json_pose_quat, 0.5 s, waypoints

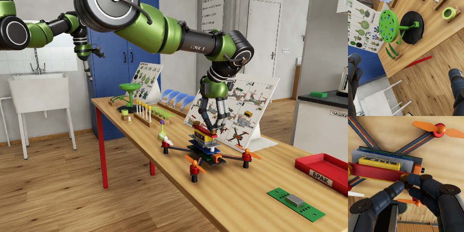R 566 -220 921, 0 -3 -100, 6 -100 3, 5, tips 0 -12 146, 12 10 146, -12 11 146. L 481 494 1065, 59 41 -70, -58 -39 -72, 126, tips 0 75 145, 12 -74 147, -12 -74 147. Base. Camera 47 -690 1148, 59 76 -27, 79 -62 -1
{"right": {"position": [0.566, -0.220, 0.921], "rotation": [0.013, 0.999, 0.031, -0.002], "gripper": 0.005, "thumb": [0.000, -0.012, 0.146], "index": [0.012, 0.010, 0.146], "middle": [-0.012, 0.011, 0.146]}, "left": {"position": [0.481, 0.494, 1.065], "rotation": [0.345, -0.815, 0.430, -0.180], "gripper": 0.126, "thumb": [0.000, 0.075, 0.145], "index": [0.012, -0.074, 0.147], "middle": [-0.012, -0.074, 0.147]}, "base": [0.000, 0.000, 0.000]}

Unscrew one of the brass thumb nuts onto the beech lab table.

{"right": {"position": [0.566, -0.221, 0.918], "rotation": [0.031, 0.830, 0.557, 0.020], "gripper": 0.006, "index": [0.012, 0.011, 0.147], "middle": [-0.012, 0.011, 0.147]}, "left": {"position": [0.482, 0.494, 1.065], "rotation": [0.345, -0.815, 0.430, -0.179]}}
